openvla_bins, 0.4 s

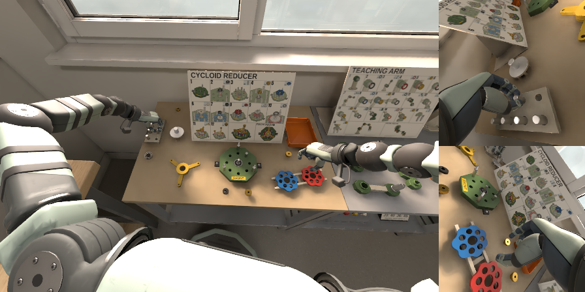R 305 59 579, 0 55 84, -54 -70 46, 26, tips 13 12 105, 12 66 105, 5 36 62, -9 34 56. L -291 -76 768, 0 56 83, -89 39 -26, 6, tips 13 -30 104, 20 -49 105, 6 -48 105, -8 -34 55. Base. Head 12 56. Camera 636, 0 -55 -83

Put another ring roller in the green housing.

128 128 128 128 128 128 84 128 128 128 128 128 128 128 128 128 128 128 128 133 120 112 128 128 128 0 128 126 127 127 130 127 128 130 127 128 128 127 128 128 128 128 128
